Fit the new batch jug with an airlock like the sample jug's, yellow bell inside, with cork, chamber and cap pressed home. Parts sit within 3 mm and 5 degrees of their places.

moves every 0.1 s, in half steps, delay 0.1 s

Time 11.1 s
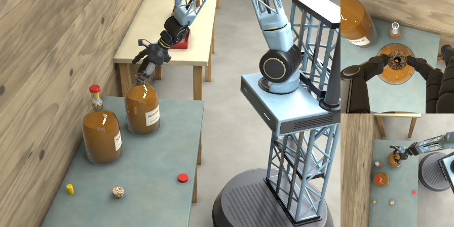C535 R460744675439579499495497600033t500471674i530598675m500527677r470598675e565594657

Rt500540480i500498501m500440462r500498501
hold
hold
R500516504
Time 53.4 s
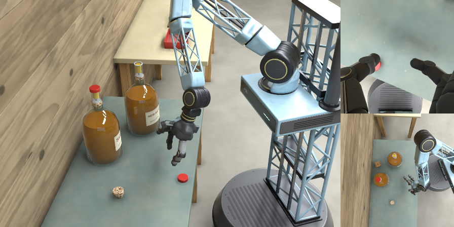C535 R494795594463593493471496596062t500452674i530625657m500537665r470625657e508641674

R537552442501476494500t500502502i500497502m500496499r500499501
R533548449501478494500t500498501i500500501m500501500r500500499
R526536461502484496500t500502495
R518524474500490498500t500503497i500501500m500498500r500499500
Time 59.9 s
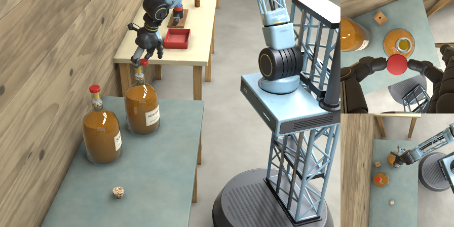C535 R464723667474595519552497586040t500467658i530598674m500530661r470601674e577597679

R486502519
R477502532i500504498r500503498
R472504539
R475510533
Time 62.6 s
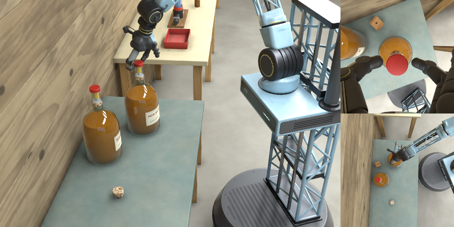C535 R457730675474595519552497586063t500457667i530617663m500542670r470617663e570603687

hold
hold
Ri500501499r500501499
hold
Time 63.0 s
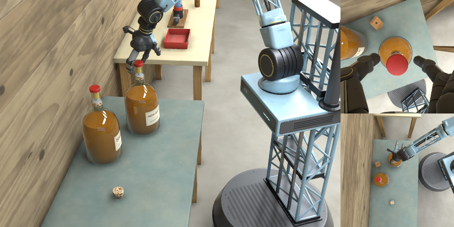C535 R457730675474595519552497586073t500450676i530624658m500547678r470624657e570603687

hold
Rr500501500
hold
hold
R500498500
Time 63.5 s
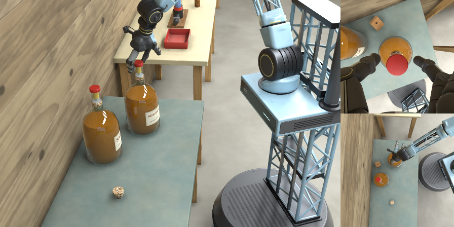C535 R457730675474595519552497586072t500451676i530624657m500546678r470625656e570603687

R500484500
R500470500
R502460500
R502456502
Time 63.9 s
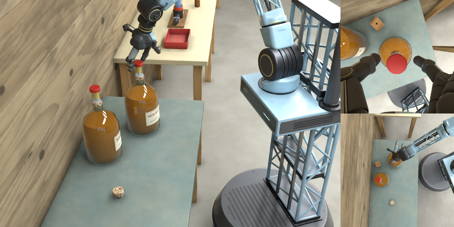C535 R457727675474595519552497586072t500451676i530624657m500546678r470625657e571602686

R511462513
R521474526
R530488537
R530498539
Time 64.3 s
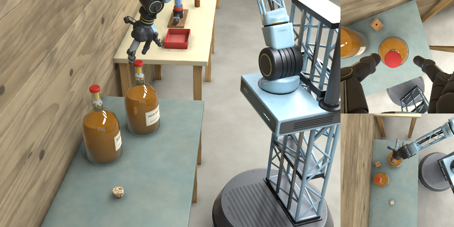C535 R460719678474594520552497586072t500451676i530624657m500546678r470625657e578599685

R525508530
R514514517
R505516506
R502514502
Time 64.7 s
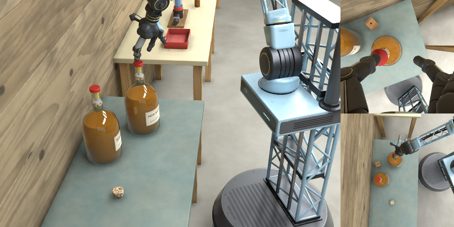C535 R464720684474595519552497586072t500451676i530624657m500546678r470625657e583598685

R502514502
R500516502
R500522502
R500528502t500500501
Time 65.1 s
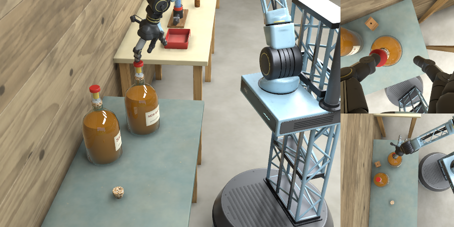C535 R465722684473594518552498586072t500451675i530624657m500546678r470625657e582599686

R502532502
R502536502
Rt500498502
R502534504t500497503
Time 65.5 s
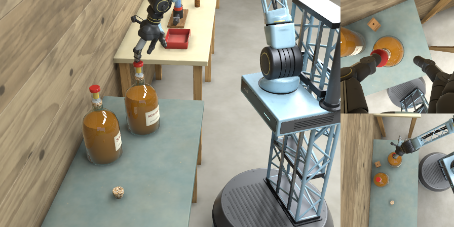C535 R464723684470594516551502586070t500453674i530624657m500546678r470625657e583599688

hold
hold
R502534502t500497503
Re467510507
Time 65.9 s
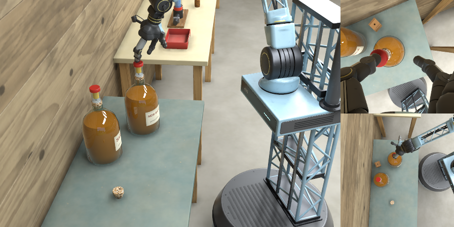C535 R464723684469594514551504586071t500452675i530624657m500546678r470625657e584600689

Rt500496503e468518521
Rt500496503e467522529
Rt500496503e466522527
Re464522528
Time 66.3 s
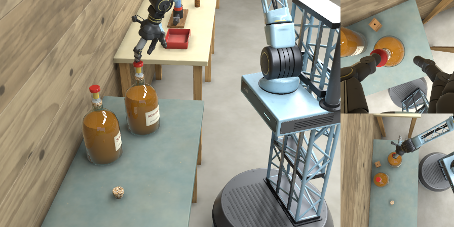C535 R464723684469594514551504586071t500452676i530624657m500546678r470625657e585602694

Re464524528
Rt500496502e462526528
Re462526528
Re460526526
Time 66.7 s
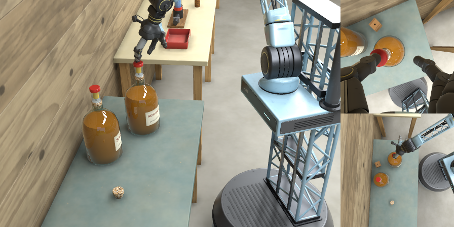C535 R465723684469594514551504586071t500452676i530624657m500546678r470625657e585608703

Rt500495502e460526526
Re460528526
Re458530526
Re458530526
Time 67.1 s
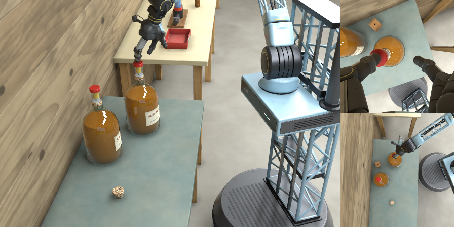C535 R465723685469594514551504586072t500451676i530624657m500546678r470625657e585614712

Re456530524
Re456532522
Re456534522
Re456534522
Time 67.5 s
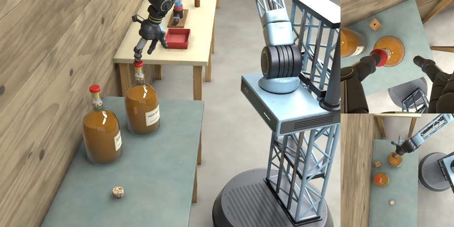C535 R465723685469594514552504586072t500451676i530624657m500546678r470625657e585622721

R500536500t500496501e454534522
Re454534520
Re454536519
Re451538517
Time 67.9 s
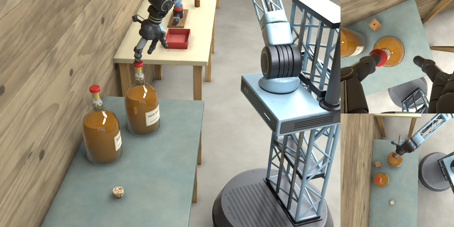C535 R465723685469594514552504585073t500450676i530624657m500546678r470625657e584631729

Re451538517
Re451538517
Rt500498502e451538515
Re451540513
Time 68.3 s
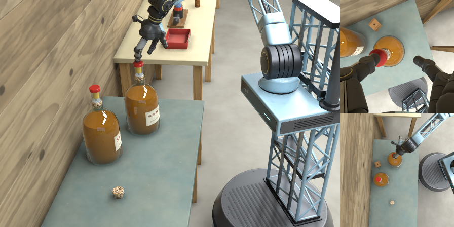C535 R465723685469594514552504585073t500450676i530624657m500546678r470625657e582642737

Re451540513
Re451540511
Re451540509
Rt500499502e451542509
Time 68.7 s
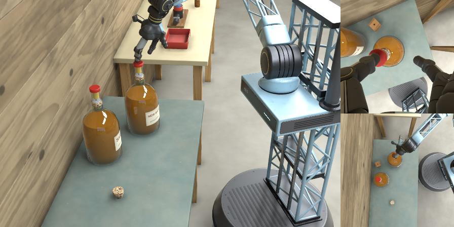C535 R465723685469594514552504585073t500450676i530624657m500546678r470625657e579653743

Rt500499501e448542507
Re448542505
R498532498e452532501
R498522498e461506492
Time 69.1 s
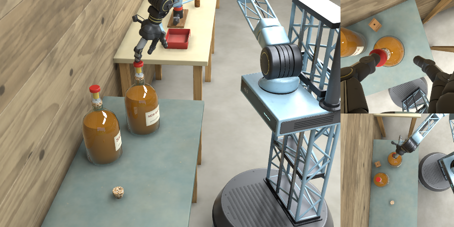C535 R465723685469594514552504585073t500450676i530624657m500546678r470625657e575664747

R498512498t500500502e468486485
R500504498
R500496498
R500492498
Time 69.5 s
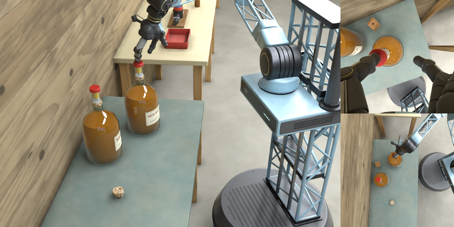C535 R465722685471594516552501585073t500450677i530624657m500546678r470625657e573666747

R496488498505500493500
R485484495501500492500t500501499
R481488490497502492500
R490492481495502492500t500501498
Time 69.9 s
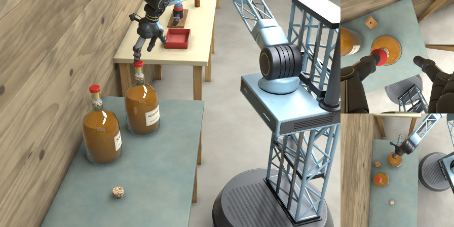C535 R464719684475595518552497586073t500450678i530624657m500546678r470625657e569663745

R511490473497502494500
R539480466502502500500
R565470462505500506500e536474501
R583462464505498510500e553478505
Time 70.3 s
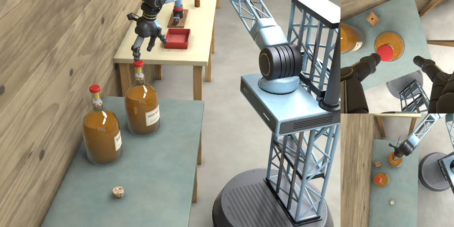C535 R466717679479596517553496585072t500451676i530624657m500546678r470625657e567659742

R587460466505498512500e551492511
R585462468507498511500e549494509
R574466475507498509500e545488504
R553476483505498506500
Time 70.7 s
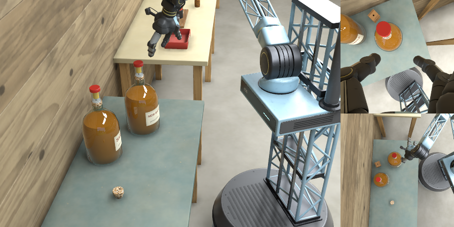C535 R483708672470593522552497585072t500451676i530624657m500546678r470625657e578656744

R531486489502500504500
R514496497
hold
hold
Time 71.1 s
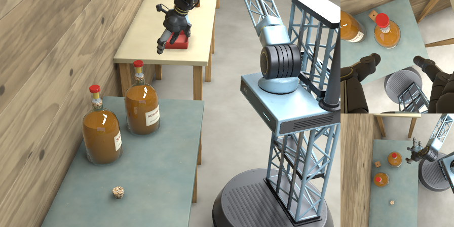C535 R491705669466591524552497585072t500451676i530624657m500546678r470625657e584654744

hold
hold
hold
hold
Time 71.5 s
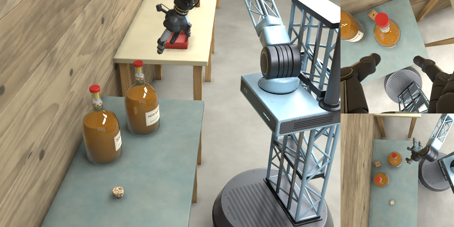C535 R491705669467591524552497585072t500451676i530624657m500546678r470625657e583654744

hold
hold
hold
hold
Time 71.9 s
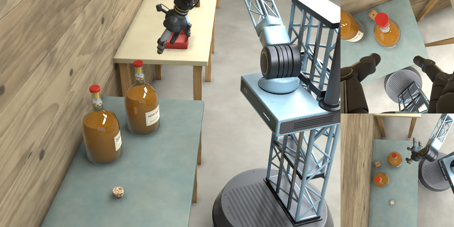C535 R491705669467591524552497585072t500451676i530624657m500546678r470625657e583654744

hold
hold
hold
hold
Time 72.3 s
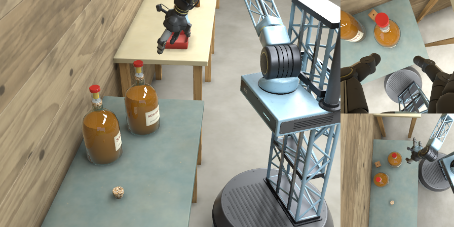C535 R491705669467591524552497585072t500451676i530624657m500546678r470625657e583654744

done
